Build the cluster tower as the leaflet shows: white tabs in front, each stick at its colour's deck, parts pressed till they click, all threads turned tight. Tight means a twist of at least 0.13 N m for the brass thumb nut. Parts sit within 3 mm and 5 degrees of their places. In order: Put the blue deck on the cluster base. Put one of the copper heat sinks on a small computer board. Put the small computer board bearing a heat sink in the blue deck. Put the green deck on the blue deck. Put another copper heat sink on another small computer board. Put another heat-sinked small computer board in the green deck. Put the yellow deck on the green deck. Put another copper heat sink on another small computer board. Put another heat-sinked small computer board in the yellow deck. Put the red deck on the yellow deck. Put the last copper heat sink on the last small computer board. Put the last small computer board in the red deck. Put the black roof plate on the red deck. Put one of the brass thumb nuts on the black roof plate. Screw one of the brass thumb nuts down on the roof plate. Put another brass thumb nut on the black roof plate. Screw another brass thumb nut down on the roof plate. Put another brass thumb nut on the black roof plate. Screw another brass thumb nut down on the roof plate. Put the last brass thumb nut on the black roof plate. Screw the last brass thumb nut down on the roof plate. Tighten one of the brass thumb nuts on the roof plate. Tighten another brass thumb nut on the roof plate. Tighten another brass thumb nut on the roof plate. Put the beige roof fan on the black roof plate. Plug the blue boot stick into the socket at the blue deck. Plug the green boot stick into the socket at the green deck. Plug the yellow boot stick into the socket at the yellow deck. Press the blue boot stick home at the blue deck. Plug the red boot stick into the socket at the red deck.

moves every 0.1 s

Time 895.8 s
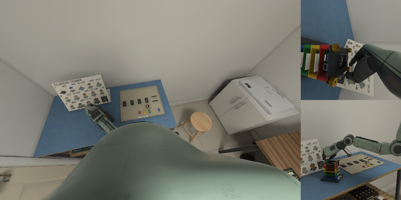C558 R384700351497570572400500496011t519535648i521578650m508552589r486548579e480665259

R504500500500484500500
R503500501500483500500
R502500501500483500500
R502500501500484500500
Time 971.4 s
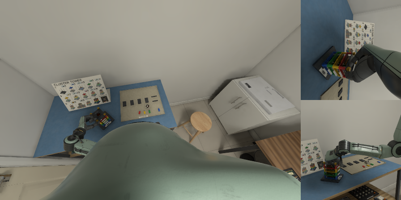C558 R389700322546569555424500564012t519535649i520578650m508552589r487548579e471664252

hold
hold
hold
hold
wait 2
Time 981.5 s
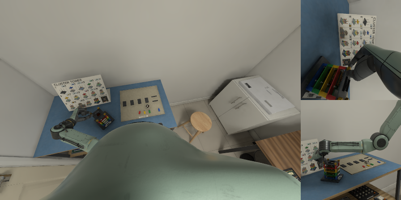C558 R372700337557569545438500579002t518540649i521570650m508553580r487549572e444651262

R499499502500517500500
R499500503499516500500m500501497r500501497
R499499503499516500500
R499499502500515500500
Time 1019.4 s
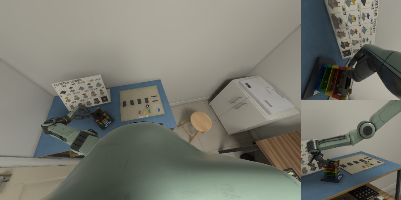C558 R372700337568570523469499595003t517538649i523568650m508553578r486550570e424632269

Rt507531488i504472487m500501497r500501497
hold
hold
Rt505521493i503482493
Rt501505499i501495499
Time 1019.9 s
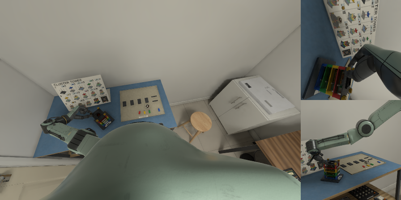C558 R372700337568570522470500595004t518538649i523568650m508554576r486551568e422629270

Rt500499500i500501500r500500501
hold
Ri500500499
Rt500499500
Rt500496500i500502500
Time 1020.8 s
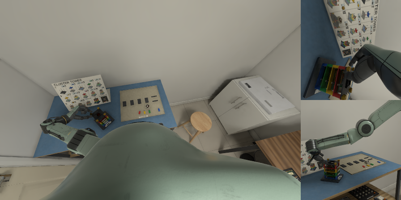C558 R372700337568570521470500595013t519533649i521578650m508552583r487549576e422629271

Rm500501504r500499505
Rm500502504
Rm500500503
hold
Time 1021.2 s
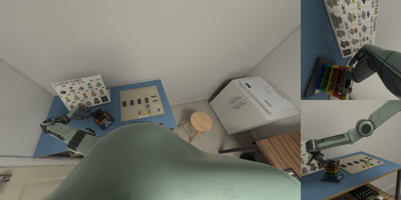C558 R372700337568570521470500595012t519535649i521578650m508553588r487548579e422629270

R500497500m500499502
R501488501
R504482500500499500500
R511486499500496500500
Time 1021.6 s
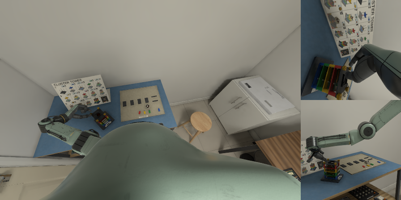C558 R373694337568570522469500595011t519535649i521578650m508552589r487548579e425633269

R516492499500494500500
R518495499500494499500
R519495498501494499500
R522497498501492499500
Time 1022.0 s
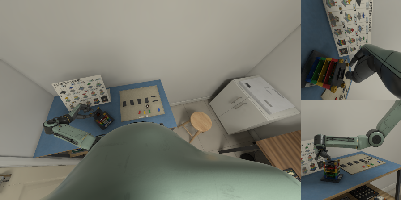C558 R380692337565570529459500591011t519535649i521578650m508552589r487548580e437646266

R526499498500490499500
R531501498500489499500
R535504498500488500500
R536507498500488500500
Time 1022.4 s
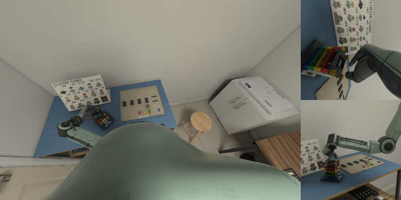C558 R394693336559570540444500583011t519535649i521578650m508552589r487548580e456658260

R531509498501490499500
R522508499501492499500
R510504500
hold
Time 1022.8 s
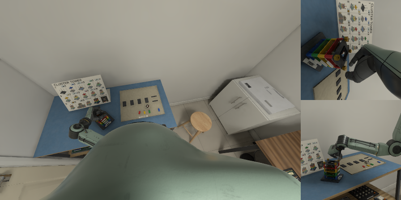C558 R401695336555570546436499577011t519535649i521578650m508552589r487548580e470663256

R499501500
hold
hold
hold
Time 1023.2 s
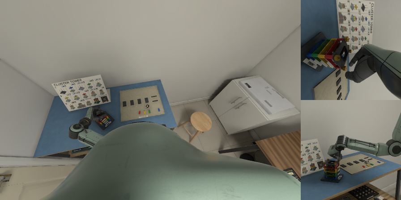C558 R401695336555570546436500577011t519535649i521578650m508552589r487548580e470663256

hold
hold
hold
R501504500
R501508499500499500500
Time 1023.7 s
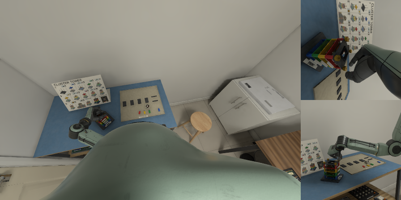C558 R401696336555570546436500577011t519535649i521578650m508552589r487548580e470663256

R501510499
R501509499
R501506500
hold
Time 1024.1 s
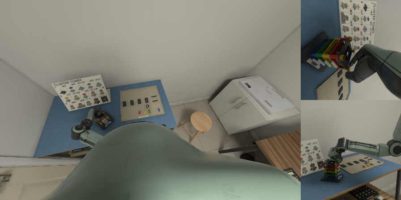C558 R401700336555569546436500577011t519535649i521578650m508552589r487548580e471664256

R500500500
Rt500502500i500498500
Rt500505500i500495500
hold
Rt500505500i500495500
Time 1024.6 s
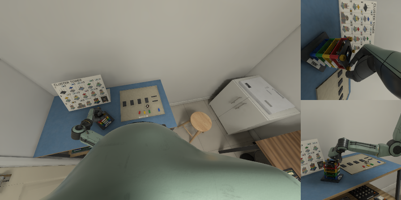C558 R401700336555570546436500577006t519538649i521574650m508552589r487548580e471664256

Rt500504500i500495500
Rt501506498i501494498
Rt502517494i503483493m500500497r500500497
Rt503527489i505474488m500499496r500500496
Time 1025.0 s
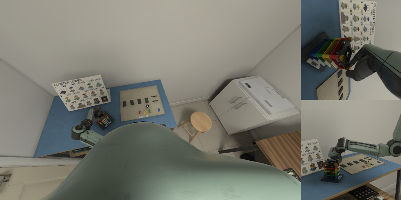C558 R401700336555570546436500577004t519540649i521572650m508552589r487548579e471664256

R500500500500501500500t503529489i505472488
R499500500500506499500m500500496r500500497
R499500501500512499500t504528489m500500496r500500497
R498501501499516500500m500500496r500500497
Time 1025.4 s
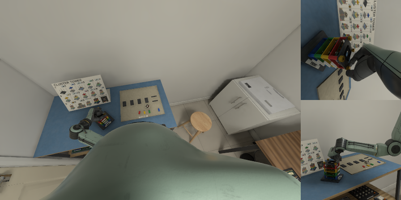C558 R401699336559569542443499582001t520541648i525571650m508552583r487548574e467662257

R498501502499517500500m500500496r500501497
R498501502499517500500m500500496r500501497
R499501502499517500500
R499501502499517499500t505529488m500501497r500501497
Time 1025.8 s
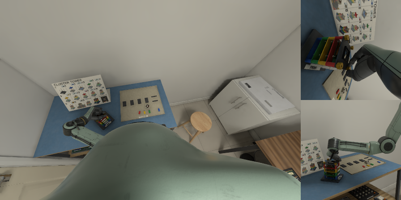C558 R401699337567570525465499594002t519541649i525571650m508552579r487549570e456657262

R499501502499516499500
R499500502499516500500
R500500501499515500500t507530488i501475489m500502499r500502499
R500500501499509499500
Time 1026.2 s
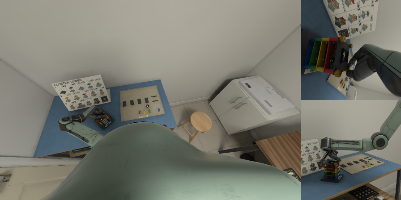C558 R401700337571570509488499599002t517540648i524570649m508553576r486551568e446651267

hold
R501499499t510530488i504476490
hold
Rt507523492i501481493
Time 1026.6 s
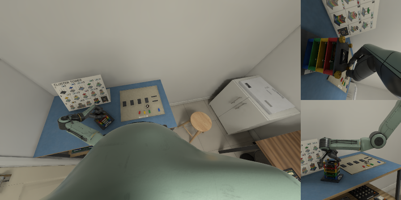C558 R401699337572569507490500600003t520540649i528570650m508554576r486552568e444650268

Rt500508498i497491497
Rt497500500i497500500
Rt498499500i499500500
Ri499501500
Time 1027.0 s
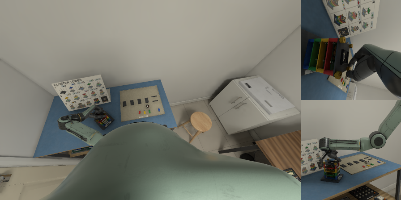C558 R401700337572569507491500600006t517538649i524572650m508554576r486552568e445650268

Rt500499499i499500499
Rt500497499i499502499
Rt500496500i499503499
hold
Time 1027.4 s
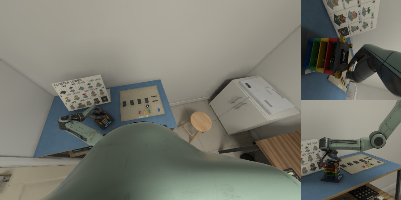C558 R401700337572569507491500600009t517537648i522574649m508554576r486552568e444650268

Rt501498500m500499502r500499502
Ri499501501m500499506r500498506
Rt502500500i499501501m500500507r500499506
Ri499501501m500499505r500499507
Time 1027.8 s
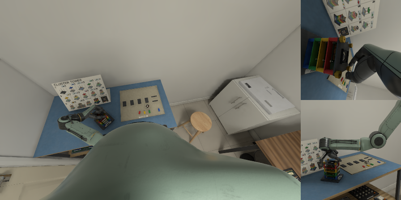C558 R401700337572569507491500600012t518534648i521577650m508553581r487550573e444650268

Rm500500503r500499506
Rm499500503r500498505
R500500500500499500500
R500500499500494501500m500500503
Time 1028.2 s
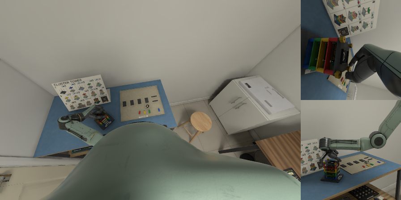C558 R401700337572569507490500600012t519534648i521577650m508553585r487548579e444650268

R500500499501488501500m500500503
R501500498501486500500
R501500497500485500500m500500502
R501500498500484500500
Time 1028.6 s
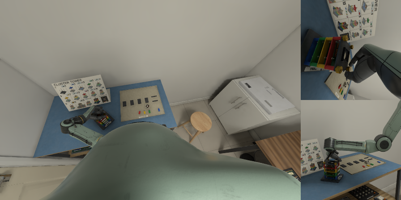C558 R401700337568570521471500596012t519534649i521577650m508553588r487548579e453656263

R501501498500485500500m500499502
R501501498500486500500
R502500498501487500500
R501500499501492500500
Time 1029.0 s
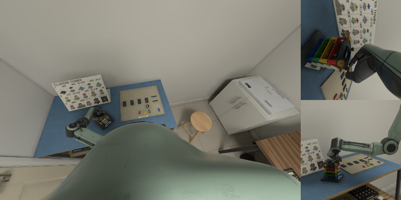C558 R401700336562570536450500587011t519534649i521577650m508552590r487548579e463661259

hold
R500500500
Rt501502500i500498500
Rt500505500i500495500
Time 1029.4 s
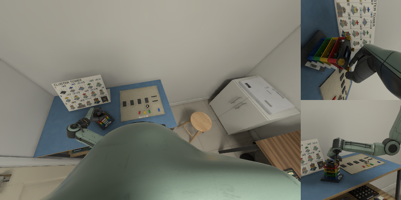C558 R401700336561569538448499586011t519535648i521577650m508552590r487548579e464661258

Rt500505500i500495500
Rt500504500i500494500
Rt500499500i501494500
Rt501510497i502489496m500500498r500500499
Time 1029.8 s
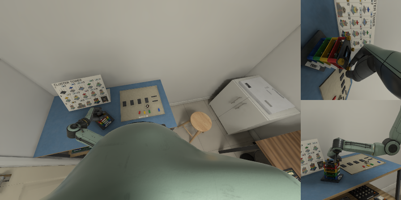C558 R401700336561569538448499586005t519538649i521572651m508552590r487548579e464661258

Rt502521493i504479492m500499496r500500497
Rt503531488i505472487r500500496
R500500500500501500500m500500496
R499500501499506500500i504472487m500500496r500500497
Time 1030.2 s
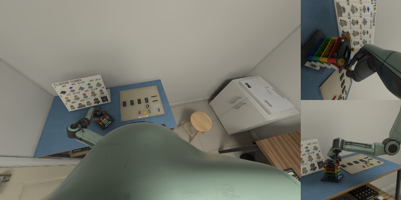C558 R401700337562569537449499586002t519540648i524570650m508551586r487548576e463661258

R499500501499512500500t504529489m500500496r500500497
R498500502500515500500m500500496r500500497
R498500502500515500500m500500496r500501497
R498500502499515500500
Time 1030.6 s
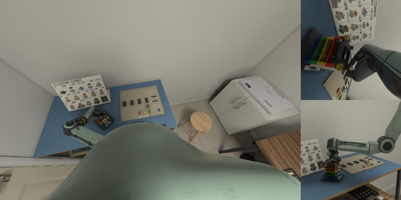C558 R401700337567570526465499594002t518539648i523569650m508552581r487548572e455657262

R499500502499515500500t506530488i504473488m500500497r500501497
R499500502500515500500
R499499502500513500500m500501498r500501498
R500499501499508500500
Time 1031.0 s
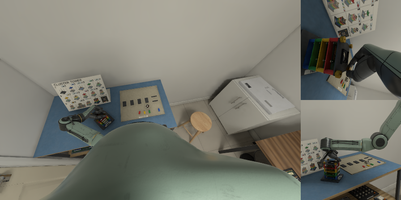C558 R401700337571570509488499599002t517539648i523569649m508552577r487550569e445651267

Rt508531488i504474489m500502499r500502499
hold
hold
Rt504516495i502487495
Rt499500500i501500500m500499500r500499500
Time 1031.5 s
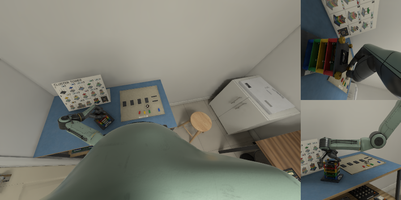C558 R401700337571570507491500600004t517539648i522569649m508554576r487552568e445650268

Rt500499500i500501500
hold
Rt501500500
Rt501499500i500500499
Rt500495500i499504500m500500501r500500501
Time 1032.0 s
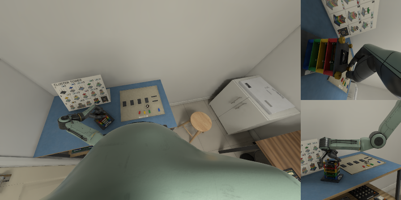C558 R401700337571570507491500600007t518536649i522572649m508553576r487551568e444650268

Rt501496500i499506500m500498504r500498506
Rt501498500i499506501m500499508r500499506
Rt502501500m500500506r500499507
Ri500501500m500500504r500499506
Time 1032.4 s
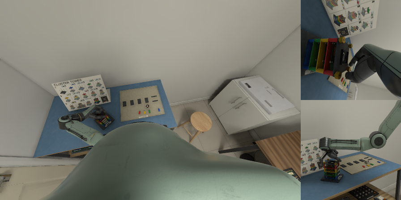C558 R401700337571570507491500600012t519534649i521578650m508552583r487549576e444650268

Rm500500503r500499505
hold
Rm500500503
Rm500500503
R500500499500497500500
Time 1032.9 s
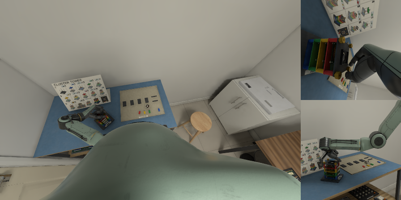C558 R401700337571570507491500600011t519534649i521578650m508551587r487548579e444650268

R500500498500491499500m500501502
R501501498500486499500
R501500497501484500500
R501500497501484500500
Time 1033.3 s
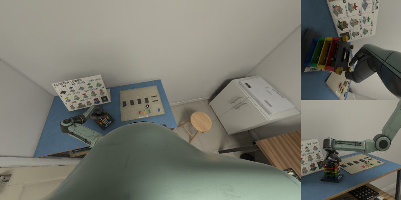C558 R401700337569569520473500596012t519534649i521578650m508552589r487548579e452655264

R501500498500484500500
R501500498500484500500
R502500498500484500500
R502500498500485500500
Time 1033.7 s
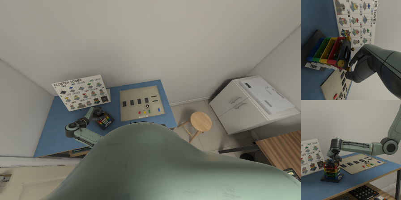C558 R401700336562569536450500587012t519534649i521578650m508552589r487548579e463661259

R502500498500485500500
R501500499501489500500
R501500499500495500500
hold
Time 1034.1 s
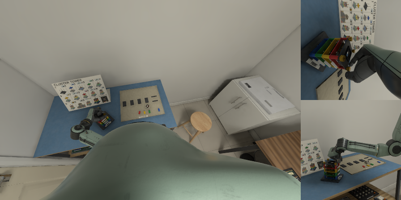C558 R401700336556569546437500578012t519534649i521578650m508552589r487548579e470663256

hold
Rt500504500i500497500
Rt500505500i500496500
Rt500505500i500496500
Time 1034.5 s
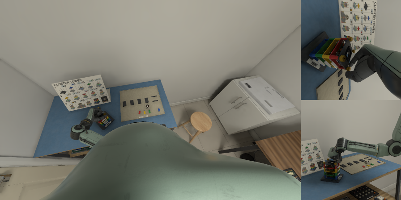C558 R401700336556569545437500578008t519537649i521576650m508552589r487548579e470663256

Rt500505500i500496500
Rt500499500i501496500
Rt500499500i501495500
Rt501508498i501495498
Rt502520494i502485494m500500497r500500497
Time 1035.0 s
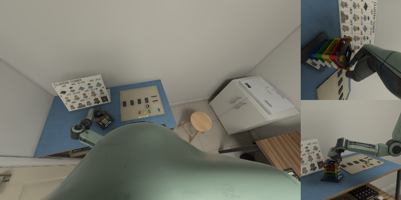C558 R401700336556569545437500578005t520538649i522572650m508552589r487548579e470663256

Rt503530489i504475489m500499496r500500496
R500500500t503531488i505473489m500500496
R499500501500504500500m500500496r500500497
R499500502500510500500m500500496r500500497
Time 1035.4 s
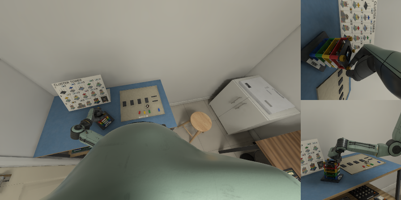C558 R401700336557569544439500579002t519541649i521571650m508552584r487548575e469663256

R498501502500514500500t504530488m500500496r500500497
R499501503500515500500m500500496r500501497
R499500503500516500500m500500496r500501497
R499500503500516500500
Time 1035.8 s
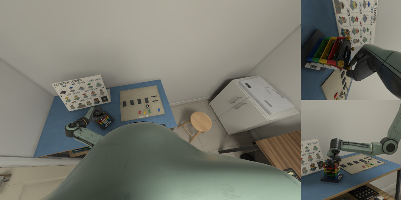C558 R401700337565569531458499591002t517540649i522570649m509552579r487549571e459659260

R499500503499516500500t507531488m500501497r500501497
R499500502499516500500
R498500502500516500500
R498499502500515500500t507531487i504475489m500501499r500502499
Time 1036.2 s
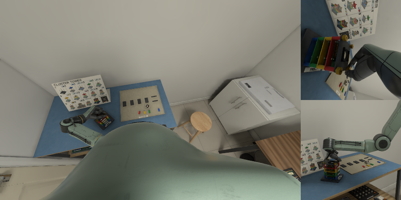C558 R401700337571569514481499598002t517540649i522570649m509553576r487550568e449653266

R499499502500512500500
hold
Rt504531488i493479490
Rt506514494i491482491
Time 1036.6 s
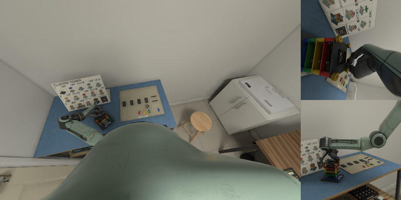C558 R401699338572569507492498600000t520564640i533561647m509554576r487552567e443649268

Rt503505499i494484492
Ri497483492
Rt504499501i495486493m500499502r500499502
R497503496498499500500t500483506i491503500m500498508r500497507
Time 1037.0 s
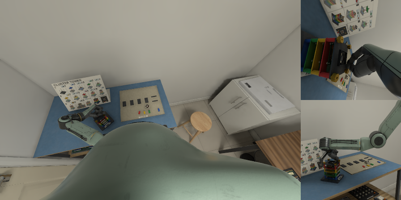C558 R401699338572569507492498600000t518566640i529559646m509554576r487552568e443649268

R497502497t502472508i493516503m500498508r500499508
Rt504471508i497519504m499499511r500497508
R502499497t505474508i497519505r500499506
Rt506478507i498509502m500500503
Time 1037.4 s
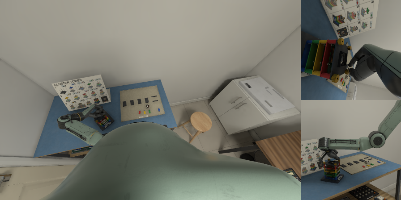C558 R401699338572569507491499600000t512552643i523573649m508552586r487549577e444649269

Rt508480505m500501502
Rt511485504i499500500
Rt512488503i499500500
Rt509496501
